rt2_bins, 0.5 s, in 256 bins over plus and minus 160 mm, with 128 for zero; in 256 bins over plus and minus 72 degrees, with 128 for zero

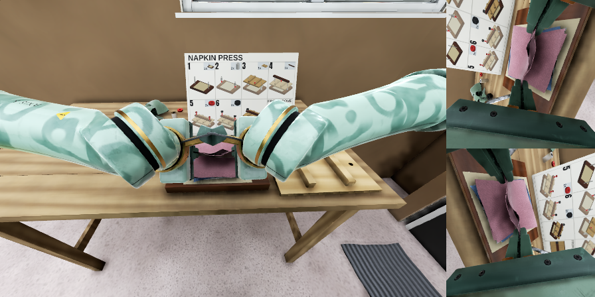R 521 -51 109, 70 13 -71, 71 -1 70, 2. L 521 56 108, 69 -15 -71, -71 0 -70, 2. Base. Head -3 41. Camera 245 -4 362, 75 -4 -66, -5 -100 0

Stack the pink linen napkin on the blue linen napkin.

0 114 127 115 128 128 127 255 115 127 114 129 127 127 255 128 128 128 128 128
